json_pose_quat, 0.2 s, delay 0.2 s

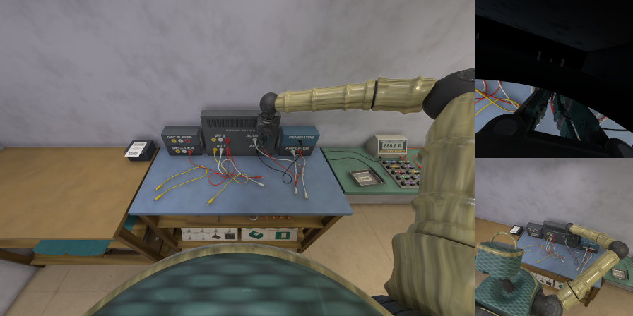R 766 -136 141, 10 1 -99, 0 -100 0, 11. Base. Head 0 46. Camera 130 -1 682, 70 0 -72, 0 -100 0
{"arm": {"position": [0.766, -0.136, 0.141], "rotation": [0.002, -0.999, -0.001, -0.052], "gripper": 0.011}, "base": [0.000, 0.000, 0.000], "head": [-0.003, 0.801]}

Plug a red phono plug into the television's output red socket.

{"arm": {"position": [0.768, -0.137, 0.142], "rotation": [0.002, -0.998, -0.001, -0.056], "gripper": 0.026}}
